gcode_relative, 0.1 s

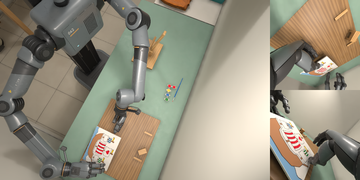R 602 -500 810, 50 28 -82, 70 42 57, 53, tips 17 13 123, 27 83 125, 6 83 125, -13 40 66. L 568 -299 834, 23 -94 -26, 7 -26 96, 21, tips 17 -28 124, 25 -65 124, 6 -65 124, -13 -40 67. Camera 637 -241 1654, -15 21 -97, 79 61 1

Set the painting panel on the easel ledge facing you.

T1 G91 G1 X0.0 Y0.0 Z0.0 A0.0 B0.0 C0.0 S58.7
T2 G91 G1 X0.8 Y-3.5 Z-1.4 A0.0 B0.0 C0.0 S20.4
